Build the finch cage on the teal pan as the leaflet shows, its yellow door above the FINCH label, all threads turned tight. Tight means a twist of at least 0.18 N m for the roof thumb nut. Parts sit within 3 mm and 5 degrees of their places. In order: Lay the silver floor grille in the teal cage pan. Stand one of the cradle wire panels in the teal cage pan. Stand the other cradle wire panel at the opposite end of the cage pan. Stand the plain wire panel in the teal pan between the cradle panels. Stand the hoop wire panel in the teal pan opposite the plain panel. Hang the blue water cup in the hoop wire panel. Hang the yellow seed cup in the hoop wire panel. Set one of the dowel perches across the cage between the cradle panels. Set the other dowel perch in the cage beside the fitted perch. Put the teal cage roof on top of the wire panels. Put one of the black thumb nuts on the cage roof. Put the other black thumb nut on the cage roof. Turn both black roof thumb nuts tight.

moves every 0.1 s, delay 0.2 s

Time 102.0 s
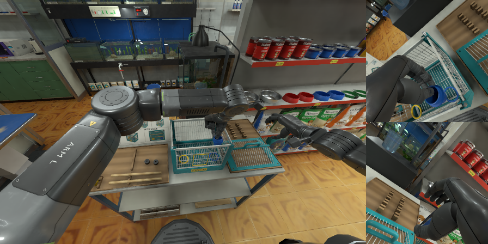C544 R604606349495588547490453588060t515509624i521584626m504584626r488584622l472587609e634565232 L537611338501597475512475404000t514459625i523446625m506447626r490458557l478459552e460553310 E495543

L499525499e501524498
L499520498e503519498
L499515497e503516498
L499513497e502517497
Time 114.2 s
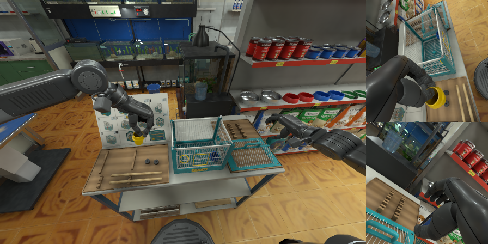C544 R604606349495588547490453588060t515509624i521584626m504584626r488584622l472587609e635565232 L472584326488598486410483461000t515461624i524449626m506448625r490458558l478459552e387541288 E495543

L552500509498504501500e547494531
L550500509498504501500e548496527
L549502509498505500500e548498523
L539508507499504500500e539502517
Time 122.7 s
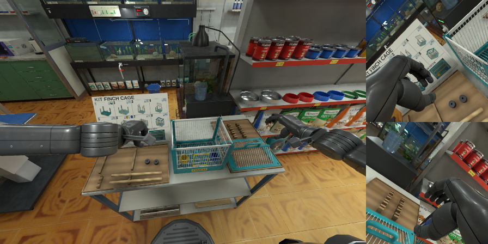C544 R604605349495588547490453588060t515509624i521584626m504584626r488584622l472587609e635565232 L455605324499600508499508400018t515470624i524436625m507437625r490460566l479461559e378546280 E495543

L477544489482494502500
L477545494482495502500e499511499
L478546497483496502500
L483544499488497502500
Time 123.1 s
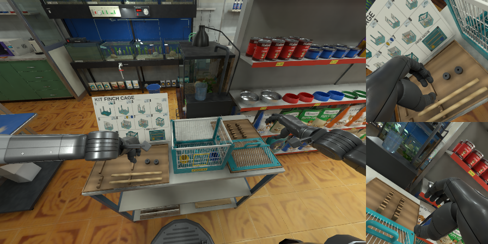C544 R604605349495588547490453588060t515509624i521584626m504584626r488584622l472587609e635565232 L447621318497599485506486401018t515470624i524436625m507437625r490460566l479461559e376552278 E495543

L489540499492498501500
L494530500
L498520500
L499510499500500500500
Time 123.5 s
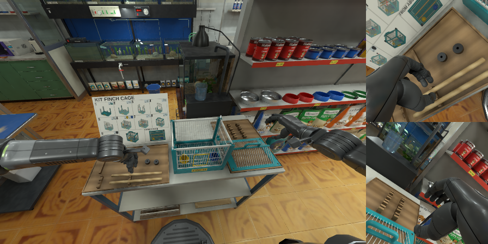C544 R604606349495588547490453588060t515509624i521584626m504584626r488584622l472587609e635565232 L440640317495595469511469406018t515470624i524436625m507437625r490460566l479461559e377559279 E495543

hold
hold
hold
hold
L500500501
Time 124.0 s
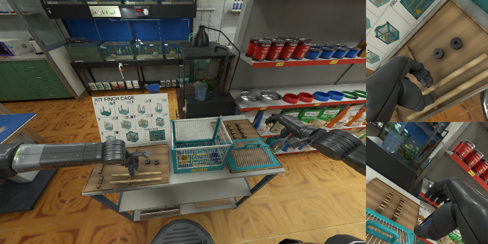C544 R604606349495588547490453588060t515509624i521584626m504584626r488584622l472587609e635565232 L440644317495595468511469406018t515470624i524436625m507437625r490460566l479461559e377560279 E495543

hold
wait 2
L499506500
L499514500e503503504
L499517500e505506505
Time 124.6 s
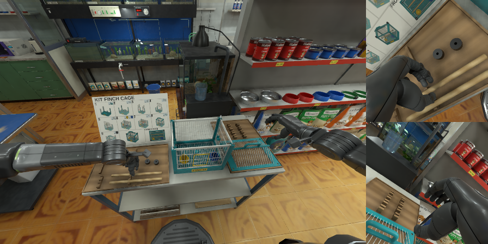C544 R604606349495588547490453588060t515509624i521584626m504584626r488584622l472587609e635565232 L440644317495595468511469406018t515470624i524436625m507437625r490460566l479461559e378561280 E495543

L500514501
L499508500
L499503500
L499500500500499500500
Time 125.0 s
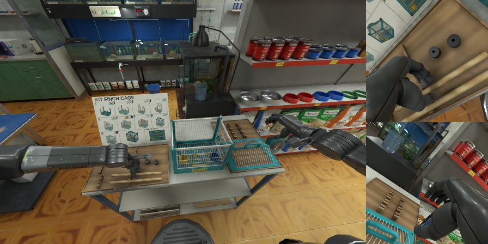C544 R604606349495588547490453588060t515509624i521584626m504584626r488584622l472587609e635565232 L441650317495595468511469406018t515470624i524436625m507437625r490460566l479461559e379563281 E495543

Lt500497500i500502500m500502500
Lt500495500i500504500m500504500
Lt500495500
Lt500496500i500504500m500504500
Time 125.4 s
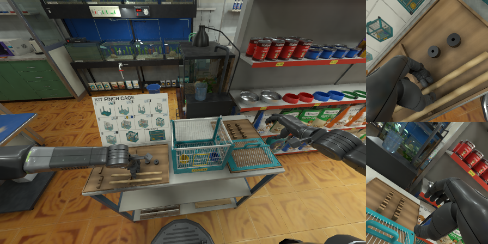C544 R604606349495588547490453588060t515509624i521584626m504584626r488584622l472587609e635565232 L440651318495595468512469406014t515467624i524438625m507439625r490460566l479461559e379563281 E495543

Lt501500500i500504500m500504500
Lt500501500i500504500m499500500
Lt500496499i500500499m499501500
Lt500490497i499501499m500502499r500500498l500500499
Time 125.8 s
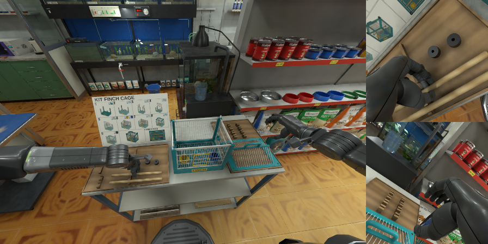C544 R604606349495588547490453588060t515509624i521584626m504584626r488584622l472587609e635565232 L441651318495595468512469406010t515467625i524442625m507442625r490460566l479461559e379563281 E495543

Lt501486496i499502499m500505498r500500497l500500497
Li499505498l501500497
L499498500t501490497m499506497r500500497
L499490500r500500497l501499498
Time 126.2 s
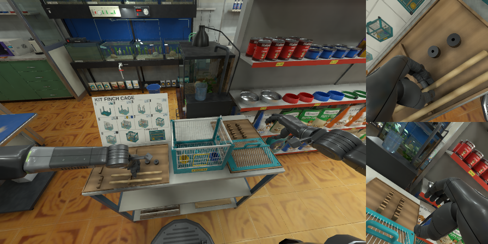C544 R604606349495588547490453588060t515509624i521584626m504584626r488584622l472587609e635565232 L441651318495595468512469406008t515464624i523441625m506441625r490460564l479461558e379563281 E495543

L500480500501500500500t501490497i499505499l500500498
L500471500502500500500r500500497l500500498
L501465500504501500500m500505498r500500497l500500498
L502457501507501499500e493481491
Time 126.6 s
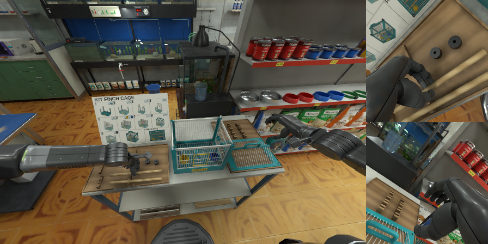C544 R604606349495588547490453588060t515509624i521584626m504584626r488584622l472587609e635565232 L441645318495595469512470405008t515464624i523441625m506442625r491460561l479460555e378560280 E495543

L503451502511501499500r499499498l500499498e492480489
L504448502513501499500e493481488
L504448503513501499500e494480489
L504448506513501499500r500499499l500499499
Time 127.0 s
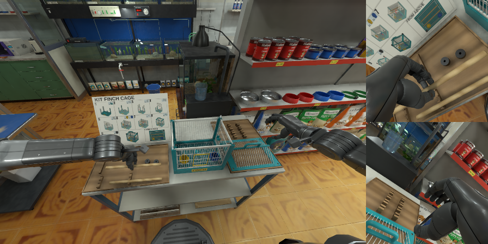C544 R604606349495588547490453588060t515509624i521584626m504584626r488584622l472587609e635565232 L442624319496599484510484402008t515464624i523441625m506442625r490460558l479460552e374552275 E495543

L504449509513501499500
L507451512513500499500
L513455514512500499500t500490497r500499499
L527465512509501499500e517480521
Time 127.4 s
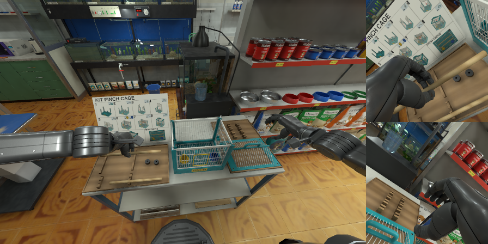C544 R604606349495588547490453588060t515509624i521584626m504584626r488584622l472587609e635565232 L444605322497600501509501400008t515464624i523441625m506442625r490459557l478459552e373545272 E495543

L539477509506501499500e529480534
L546490511503500500500r500499499e539485543
L549497515e546491545
L549502519e548495541
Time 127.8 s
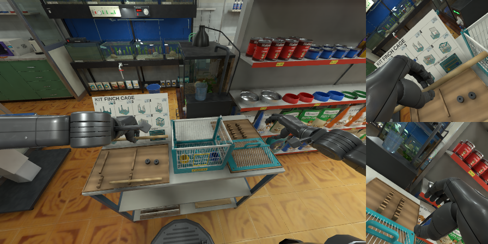C544 R604605349495588547490453588060t515509624i521584626m504584626r488584622l472587609e635565232 L457591327499599513508513401008t515464624i523441625m506442625r490458556l478459551e384537285 E495543

L548502520e547497535
L548501520e549500531
L547501520e548501526
L547501520e547500521
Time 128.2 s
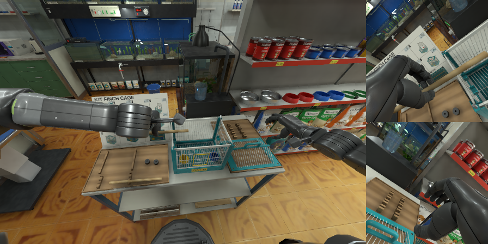C544 R604606349495588547490453588060t515509624i521584626m504584626r488584622l472587609e634565232 L481592336498599513509513401008t515464624i523441625m506442625r490457556l478459551e405536300 E495543

L547501520e549503518
L547501519e547503514
L546501519
L539503517
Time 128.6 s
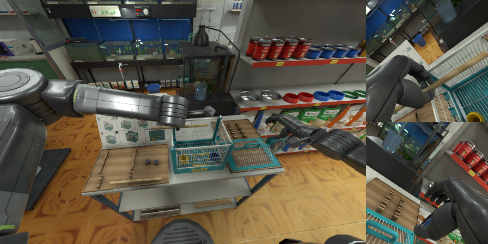C544 R604606349495588547490453588060t515509624i521584626m504584626r488584622l472587609e634565232 L501593345498599513509513401008t515464624i523441625m506442625r490457556l478459551e425537308 E495543

L531505513
L517510507
L506511503
L499508500
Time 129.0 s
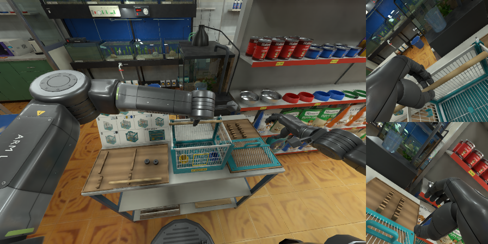C544 R604605349495588547490453588060t515509624i521584626m504584626r488584622l472587609e634565232 L515595350498599513509513401008t515464624i523441625m506442625r490457556l478459551e439540310 E495543

L498502499501500499500
hold
hold
hold
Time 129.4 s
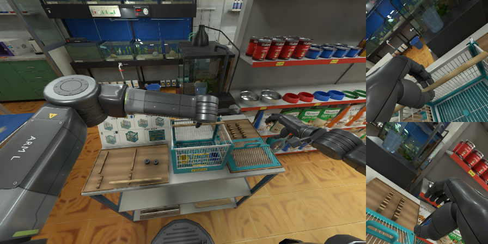C544 R604605349495588547490453588060t515509624i521584626m504584626r488584622l472587609e634565232 L516598350499599514509514401008t515464624i523441625m506442625r490457556l478459551e439541310 E495543

hold
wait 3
L498506498500501499500
L497513497500502498500e497506501
L497521498500502498500e497508501
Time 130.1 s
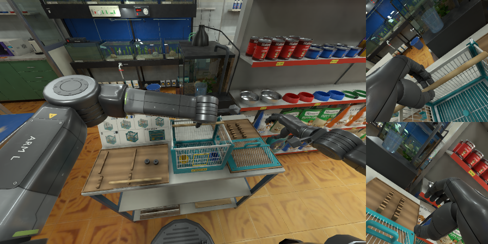C544 R604605349495588547490453588060t515509624i521584626m504584626r488584622l472587609e634565232 L516598350499599514508514401008t515464624i523441625m506442625r490457556l478459551e439542311 E495543

L498526499
L499530499
L500529499
L500529499
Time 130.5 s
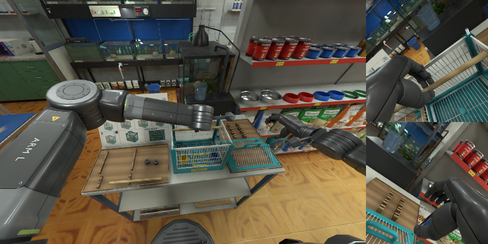C544 R604605349495588547490453588060t515509624i521584626m504584626r488584622l472587609e634565232 L515608350501599514507514401008t515464624i523441625m506442625r490457556l478459551e438547311 E495543

L499525500
L499519500
L499513499e504505500
L499511499
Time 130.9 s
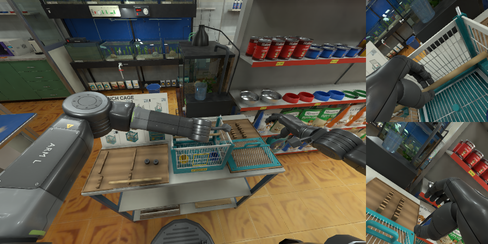C544 R604605349495588547490453588060t515509624i521584626m504584626r488584622l472587609e634565232 L515620350501599514507514401008t515464624i523441625m506442625r490457556l478459551e439554312 E495543

L499508500
L499506499
L499501499t500492498i500504499m500504499
Lt500497499i500501499m500501499
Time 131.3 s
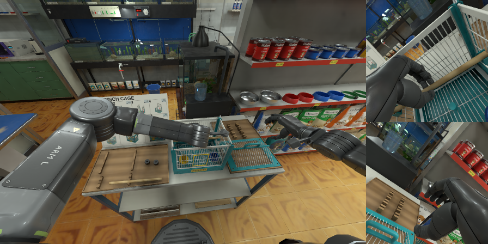C544 R604606349495588547490453588060t515509624i521584626m504584626r488584622l472587609e634565232 L515625350501599514507514401008t515464624i523441625m506442625r490457556l478459551e440557312 E495543

Lt500501500i500499500m500499500
Lt500501500i500498500
Lt500502500i500498500m500498500
Lt500502500i500497500m500497500
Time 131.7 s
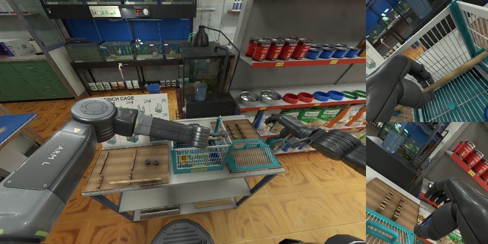C544 R604606349495588547490453588060t515509624i521584626m504584626r488584622l472587609e634565232 L515625350501599514507514401010t515466624i524440625m506440625r490457556l478459551e440557312 E495543

Lt500504500i500497500m500496500
Lr500500503l500501502
Lr500501504l500502505
Li500499500r500502507l500501504
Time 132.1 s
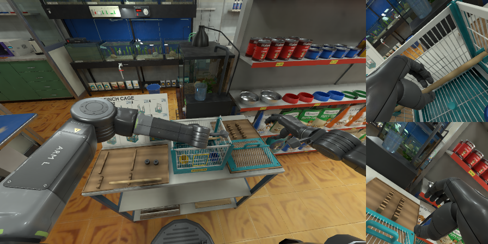C544 R604606349495588547490453588060t515509624i521584626m504584626r488584622l472587609e634565232 L515625350501599514507514401017t515469625i524437625m506437625r490457556l478459551e440557312 E495543

hold
Lr500500503l500500502
Lr500500502
Lr500500502
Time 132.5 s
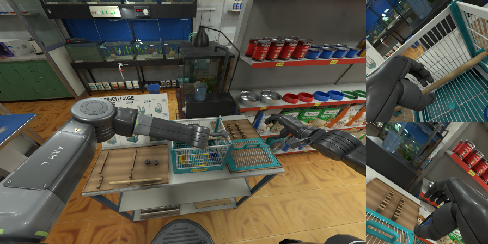C544 R604606349495588547490453588060t515509624i521584626m504584626r488584622l472587609e634565232 L515625350501599514507514401019t515470624i524436625m506436625r490459563l478460557e440557312 E495543

Ll501500502
L499497499r500500502
L499489499
L499478499l500501501
L499465499
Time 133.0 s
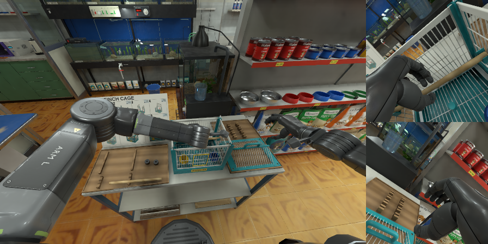C544 R604606349495588547490453588060t515509624i521584626m504584626r488584622l472587609e634565232 L515622350501599514507514401019t515470624i524436625m506436625r490459566l479460559e440556312 E495543

L499454500e497471498
L498447499
L496446497i500501500
L485454491501500501500
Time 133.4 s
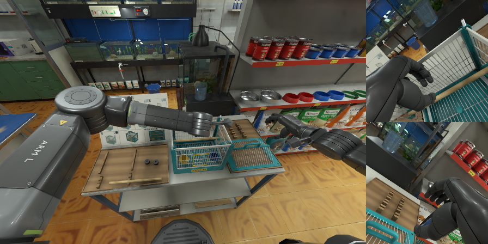C544 R604605349495588547490453588060t515509624i521584626m504584626r488584622l472587609e634565232 L515602350501599514507514401019t515470624i524436625m506436625r490459566l478461559e438544311 E495543

L472467484501499501500
L460482478502499500500e465483491
L453495474502499500500
L450502472502498501500
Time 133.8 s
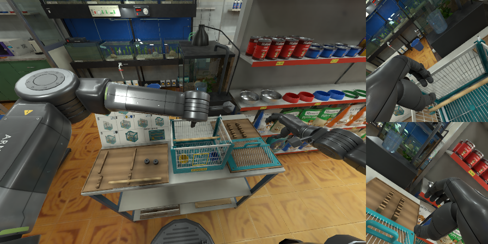C544 R604605349495588547490453588060t515509624i521584626m504584626r488584622l472587609e634565232 L505590344501599516507516402019t515470624i524437625m506436625r490459566l478461559e427536308 E495543

L450504471502498501500
L451503472503499501500e459500483
L451504473502499501500e459498479
L449506480501498502500
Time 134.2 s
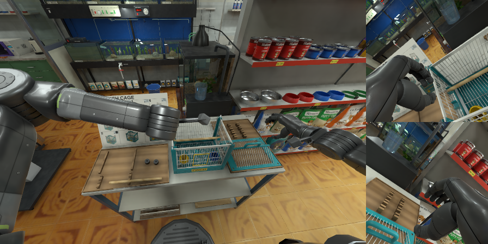C544 R604606349495588547490453588060t515509624i521584626m504584626r488584622l472587609e634565232 L482592331499598521509521403019t515470624i524437625m506436625r490459566l478461559e408536302 E495543

L448510488
L450519495497499501500
L455530497493499501500e463517471
L464538493490499502500e474517478
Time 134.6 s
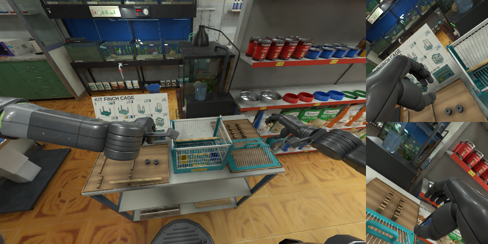C544 R604605349495588547490453588060t515509624i521584626m504584626r488584622l472587609e635565232 L463597327498598520511520403019t515470624i524437625m506436625r490459566l478461559e389539290 E495543

L472542486488499502500e482518484
L476545480487500501500e484520484
L478544477488500501500e486520485
L479545474488500501500e487519486
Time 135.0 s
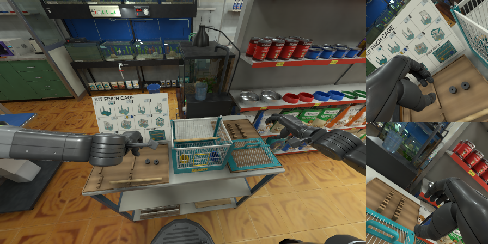C544 R604606349495588547490453588060t515509624i521584626m504584626r488584622l472587609e635565232 L450614321495600504511504401019t515470624i524437625m506436625r490459566l478461559e379547282 E495543

L480544475489500501500e490518487
L485542481491499501500e493517493
L489541487494499501500e499520498
L495531494497500500500e502516501
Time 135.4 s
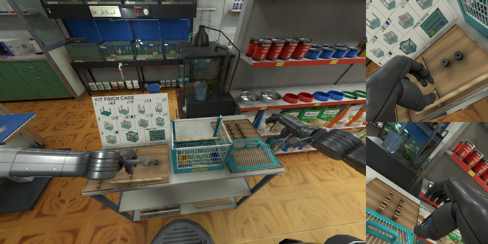C544 R604605349495588547490453588060t515509624i521584626m504584626r488584622l472587609e635565232 L443633311494599488512489401019t515470624i524437625m506436625r490459566l478461559e375555277 E495543

L498521498e502512501
L499511500e502505502
Le500500501
hold
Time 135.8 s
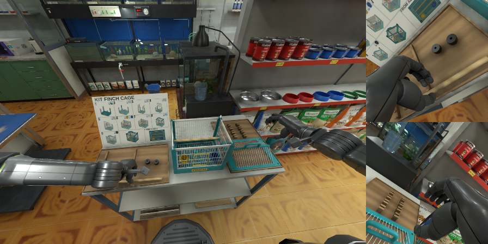C544 R604606349495588547490453588060t515509624i521584626m504584626r488584622l472587609e635565232 L441643309494599485512486402019t515470624i524437625m506436625r490459566l478461559e376560277 E495543

hold
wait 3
L499500501
hold
hold
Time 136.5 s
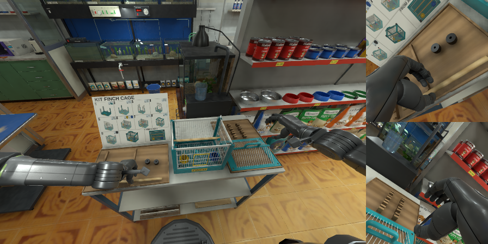C544 R604606349495588547490453588060t515509624i521584626m504584626r488584622l472587609e635565232 L441643309494599485512486402019t515470624i524437625m506436625r490459566l478461559e376560277 E495543

hold
Rt500499500i500501500
Rt500495501i501506501m500503500r500494499l500498501
Rt500487501i502513501m501511501r500473488l502483500
Rt500482499i502518499m502517500r501460469l506458486
Rt500484498i502512499m502518500r502464455l507454462
Ri501508498m501512499r502483458l504473453
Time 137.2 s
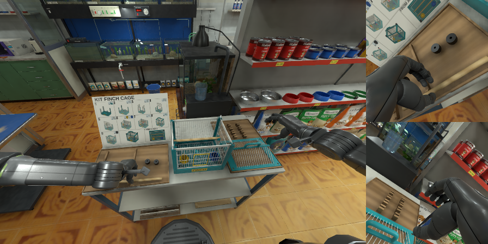C544 R604606349495588547490453588084t515497625i523598626m505595626r488557609l475566608e635565232 L441643309494599485512486402019t515470624i524437625m506436625r490459566l478461559e376560277 E495543

Rl501493468
hold
hold
Rr500500499l500500498 L500507500
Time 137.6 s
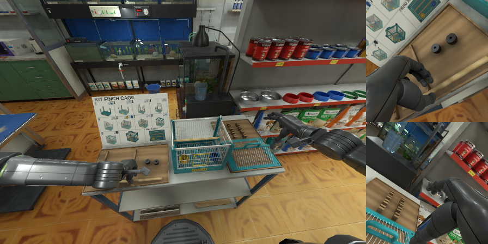C544 R604606349495588547490453588096t515488623i524606624m506606626r490540568l479538563e635565232 L441643309494599485512486402019t515470624i524437625m506436625r490459566l478461559e376560277 E495543

L500514500
L500516500
Rl500500499 L500514500
L499509500
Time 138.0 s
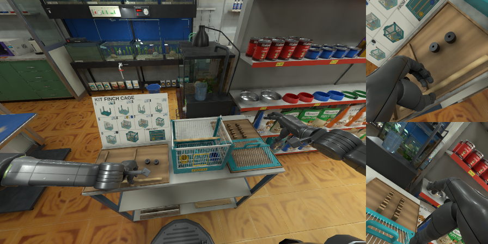C544 R604606349495588547490453588096t515488623i524606624m506607625r490540566l478538561e635565232 L442647309494599485512486402019t515470624i524437625m506436625r490459566l478461559e377563278 E495543

hold
Rl501501499
Lt500497500i500502500m500503500
Lt500495500i500504500m500505500
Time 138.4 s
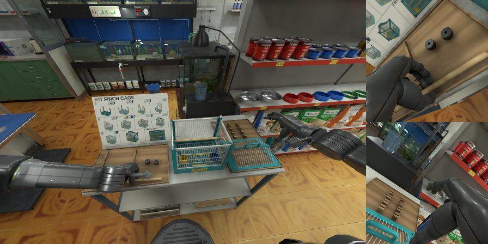C544 R604606349495588547490453588096t515488623i524606624m506607625r490540566l478539560e635565232 L442650309494599485512486402019t515470624i524437625m506436625r490459566l478461559e377564279 E495543

Lt500495500i500504500m500505500
Lt500495500i500505500m500505500
Li500505500m500505500
Lt501498499i500500499m500501499
